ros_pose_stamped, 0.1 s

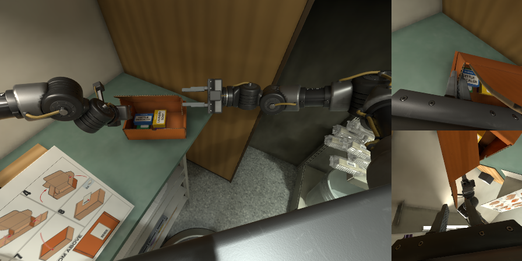R 555 -87 998, 24 97 -3, -71 15 -69, 36. L 636 145 906, 72 -15 -68, -21 -98 0, 2. Base. Camera 122 -17 1388, 59 -14 -80, -23 -97 0
right_pose: {position: {x: 0.5551, y: -0.0867, z: 0.9978}, orientation: {x: -0.620, y: 0.358, z: 0.196, w: 0.670}}
right_gripper: {position: 0.0365}
left_pose: {position: {x: 0.6365, y: 0.1455, z: 0.9056}, orientation: {x: 0.911, y: -0.095, z: 0.400, w: 0.041}}
left_gripper: {position: 0.0022}
base: {forward: 0.0000, left: 0.0000, turn_left: 0.000}

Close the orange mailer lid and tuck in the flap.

right_pose: {position: {x: 0.5636, y: -0.0651, z: 0.9986}, orientation: {x: -0.620, y: 0.358, z: 0.196, w: 0.670}}
left_pose: {position: {x: 0.6374, y: 0.1452, z: 0.9027}, orientation: {x: 0.913, y: -0.095, z: 0.395, w: 0.040}}
left_gripper: {position: 0.0001}
